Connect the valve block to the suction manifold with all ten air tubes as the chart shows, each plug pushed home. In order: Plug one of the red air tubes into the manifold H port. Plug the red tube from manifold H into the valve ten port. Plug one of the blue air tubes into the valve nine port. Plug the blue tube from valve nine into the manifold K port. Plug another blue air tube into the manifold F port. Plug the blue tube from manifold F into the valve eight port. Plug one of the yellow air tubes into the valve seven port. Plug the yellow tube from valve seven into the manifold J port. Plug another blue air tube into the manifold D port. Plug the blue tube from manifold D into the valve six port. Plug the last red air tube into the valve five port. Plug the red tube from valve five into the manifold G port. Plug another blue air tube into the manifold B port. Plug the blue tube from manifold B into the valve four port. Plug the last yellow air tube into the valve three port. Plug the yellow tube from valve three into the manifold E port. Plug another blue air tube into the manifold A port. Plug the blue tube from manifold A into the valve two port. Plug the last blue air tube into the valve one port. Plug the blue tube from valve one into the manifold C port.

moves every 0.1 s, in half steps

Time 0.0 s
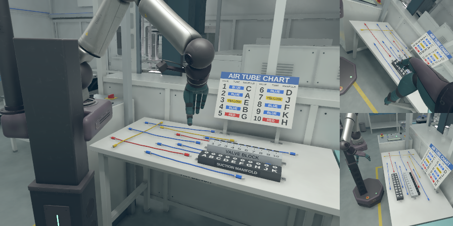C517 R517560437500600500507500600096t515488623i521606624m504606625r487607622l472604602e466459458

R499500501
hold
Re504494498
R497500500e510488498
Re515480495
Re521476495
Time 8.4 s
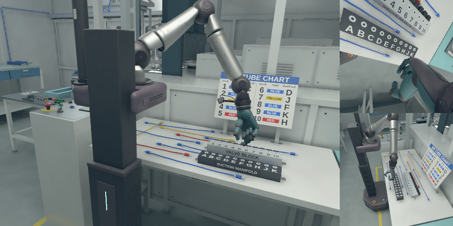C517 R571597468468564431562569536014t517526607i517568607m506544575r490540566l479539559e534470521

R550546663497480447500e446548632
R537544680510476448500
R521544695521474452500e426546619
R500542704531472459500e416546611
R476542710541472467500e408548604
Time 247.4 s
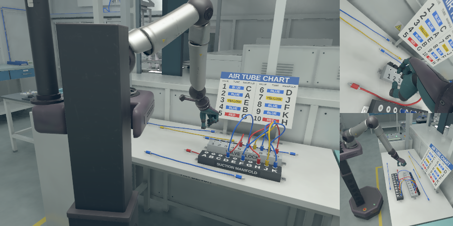C517 R549606533509599493558501582014t517526606i517568608m506544574r490541566l478539560e524475475

hold
R500500497
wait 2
R487506496503498503500
R470518495505496507500
R444540490508494512500
R424560489511492515500
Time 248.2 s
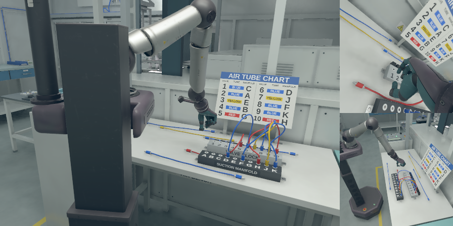C517 R545609533505600495556501583014t517526606i517568608m506544574r490541566l478539560e527478472

R416578489514490518500
R420584490512490516500
R443570492511494512500e546594463
R464550495506496508500e528568477
R483526498e515540486
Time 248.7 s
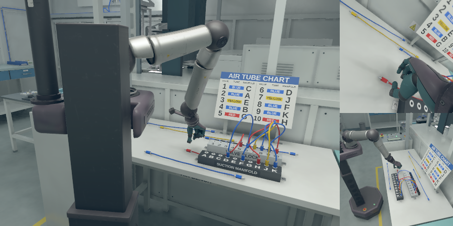C517 R531625531495600503552500586014t517526606i517568608m506544574r490541566l478539560e538496465

hold
hold
hold
R497512500501500501500
R493528502503500503500
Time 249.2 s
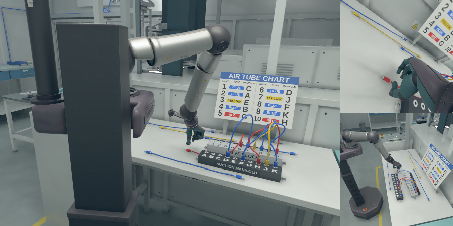C517 R530627532494600503551500586014t517526606i517568608m506544574r490541566l478539560e539499464

R490548502503500505500
R489558503503500505500
R490556502
R494546500
R499530499
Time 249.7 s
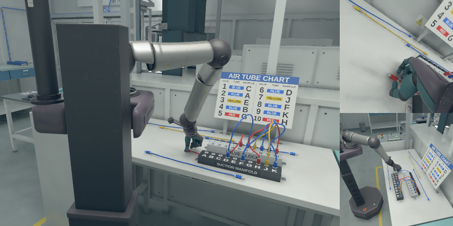C517 R528638533491599505551500586014t517526606i517568608m506544574r490541566l478539560e540511464

R499518499
hold
hold
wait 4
R496500499
hold
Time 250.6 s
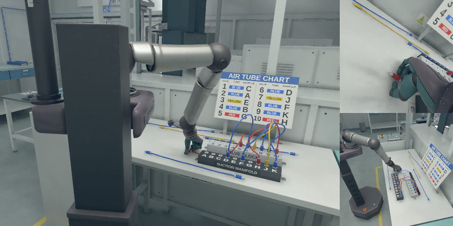C517 R528640533491599505551500586014t517526606i517567608m506544574r490541566l478539560e541513464

hold
R500500497t500505500i501495500
hold
Ri500495500
R499498499t500502500i500495500
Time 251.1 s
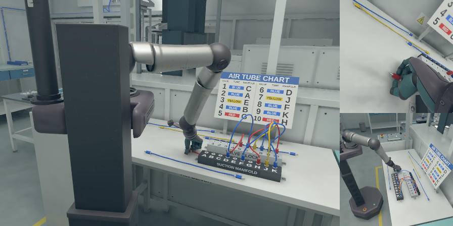C517 R528640533491599505551500586008t517530606i518563608m506544574r490541566l478539560e541513464

Ri500495500
R496498499t500502500i501495500
Rt500503500i501495500
R499498499t501503498i501496498r500500499
R500496497t501513493i502488492m500500498r500500497l501501498
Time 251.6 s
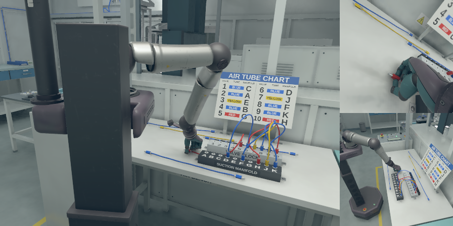C517 R528640533491599505551500586004t517532607i519558608m506544574r490540566l478539560e540513464

R500492497t503521487i504481486m500500497
R500478497t503522486i505481486m500500497r500500497l501501497
R499466499t503523486i505479486m500500497r500500497
R499460499t503522487m500500497r500500497l501500498
R499464499m500500497r500500497l500500498e500472494
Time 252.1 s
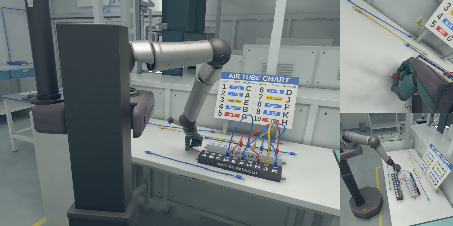C517 R528636532491599505551500586000t518535605i519557607m506544569r490541562l479540556e540509464

R499476499m500500497r500500497l500500498e501482493
Re501494496
Ri505478484m500500497r500501497l500501498
hold
Rm500500497r500501498l500501498
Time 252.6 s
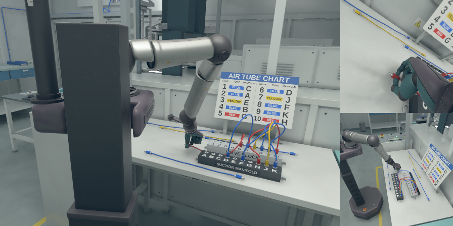C517 R528633533491599505551500586000t518535605i519557607m506544565r490541558l478541553e540506463

R499494499
R501480496501502499500
R505458491498504496500m500501499r500501499l500501499
R515422484497506492500
R527392476491508486500
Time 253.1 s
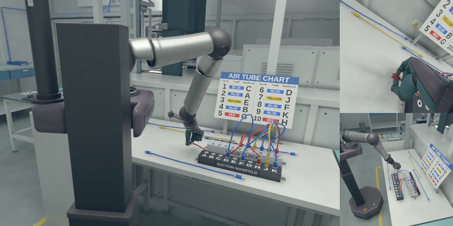C517 R529627531493600505553500585000t518535605i519557607m506545563r490542556l478542551e539500464

R542372462488512481500
R551366452483516477500e423340517
R562370440479520473500e409346515
R571376432476520470500e399360517
R579386426474520469500e395378519
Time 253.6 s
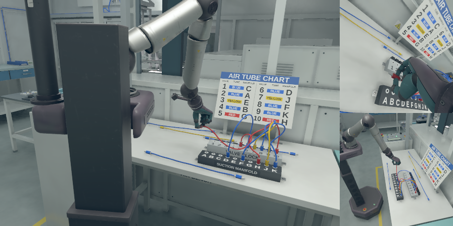C517 R541600521510599492562500578000t518535605i519557607m506545563r490542556l478542551e524467466

R588396420473518468500
R594408415471518469500
R600420409470516468500
R607434405470514471500
R609452399470510471500e483488501
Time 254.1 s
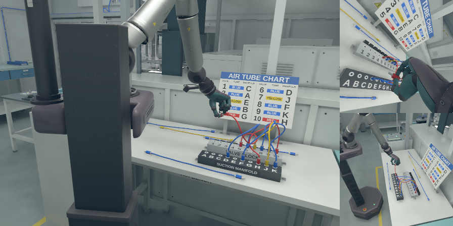C517 R562581502530591470571499570000t518535605i519557607m506545563r490542556l478542551e507451469

R607472392470506473500e514506494
R600494385471502472500
R590522382471496472500
R576550385471490472500
R559582397473486473500
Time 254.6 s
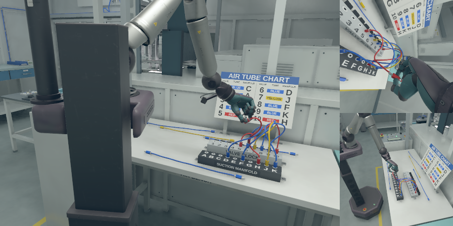C517 R582579480545577454572500569000t518535605i519557607m506545563r490542556l478542551e515457467

R548606414476482473500e598620499
R536628438479478476500e595644505
R526638462483476480500e584658508
R519634493488474484500e562652515
R514618520492472488500
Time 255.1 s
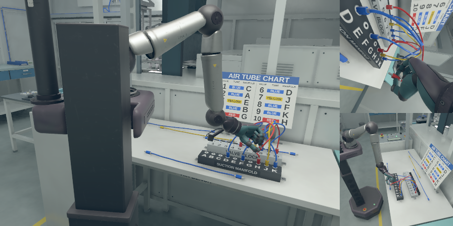C517 R594606465565558451560500580000t518535605i519557607m506545563r490542556l478542551e533486469

R514586545497474492500
R512554559500478494500
R512528564500484497500
R509516565500488500500
R509508562500490500500
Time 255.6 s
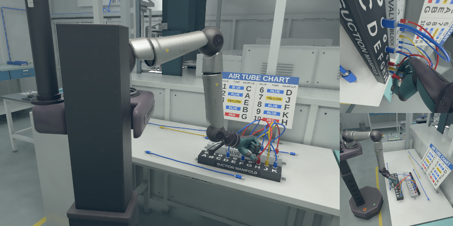C517 R597619477574554460547500588000t518535605i519557607m506545563r490542556l478542551e535501474

R509506556501492501500t502524485i505477483r499501499e494512516
R507504546e495508512
R505500539503494500500e497504506
R502500528501496499500e498506506
hold
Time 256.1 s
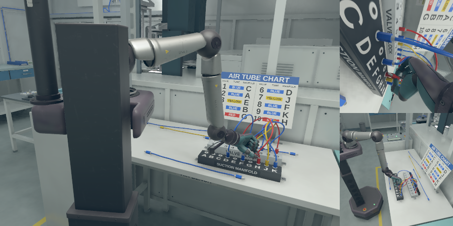C517 R599620486576555464543499590000t518535606i519556608m506545563r489543556l478542551e534502476

hold
hold
hold
R497506503499502499500
R497516506497502497500
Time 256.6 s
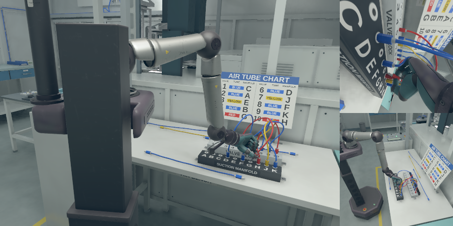C517 R599621487576554464543499590000t518535606i519556608m506545563r489543556l478542551e534503476

R497520506
R499518504497500497500
R497512500
R494510500
R493506502
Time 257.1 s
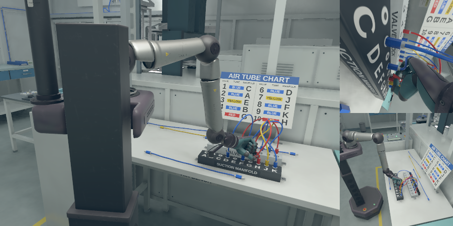C517 R598624488577553464543500590000t517535606i519556608m506545563r489543556l478542551e533507478

R492506500
R492502500502502507500
R489500501505502512500
R487498502507502517500
R485498502508500518500
